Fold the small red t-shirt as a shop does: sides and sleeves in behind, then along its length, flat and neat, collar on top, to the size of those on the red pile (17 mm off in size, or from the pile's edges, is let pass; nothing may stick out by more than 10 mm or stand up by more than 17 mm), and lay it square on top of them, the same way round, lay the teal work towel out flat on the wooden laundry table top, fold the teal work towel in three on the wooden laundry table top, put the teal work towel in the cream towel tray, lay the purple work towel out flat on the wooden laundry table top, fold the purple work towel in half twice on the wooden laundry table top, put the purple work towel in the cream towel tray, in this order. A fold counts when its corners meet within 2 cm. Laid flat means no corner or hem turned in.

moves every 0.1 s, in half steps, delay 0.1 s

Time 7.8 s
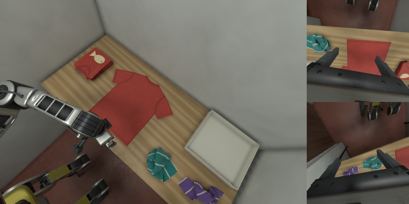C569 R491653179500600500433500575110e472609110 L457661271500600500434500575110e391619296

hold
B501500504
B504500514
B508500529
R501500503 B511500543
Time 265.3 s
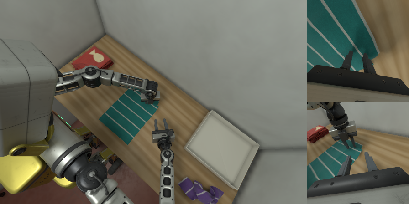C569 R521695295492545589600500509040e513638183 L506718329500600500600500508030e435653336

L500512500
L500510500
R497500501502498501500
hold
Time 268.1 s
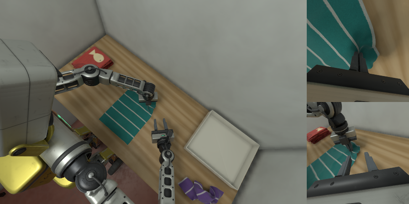C569 R520695296491542590600500510040e512639183 L503722329501600500600499509002e433655339

L497508501499498502504
hold
hold
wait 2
L497500501501500498500
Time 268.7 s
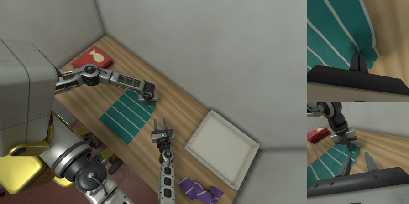C569 R520695295491542590600500510040e512639183 L503722329501600500600499510002e433655339

L497492501501500494500
L497484501501500489500
L497476501502500488500
L496472500501500485500
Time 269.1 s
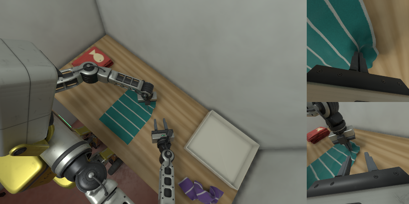C569 R520695296491542590600500510040e512639183 L503720329505600501599495510002e430654343

L496470498500502482500
L494468499502502479500
L493466501502500474500
L491464500501500471500
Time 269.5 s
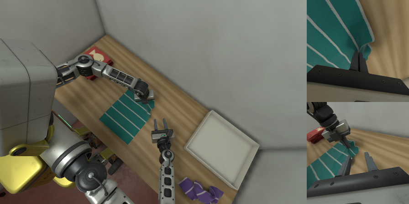C569 R520695296491542590600500510040e512639183 L502714329518598502598481509002e424651352

L489464499502500470500
L488464498502500470500
L488464498501500471500
L489464499503500472500
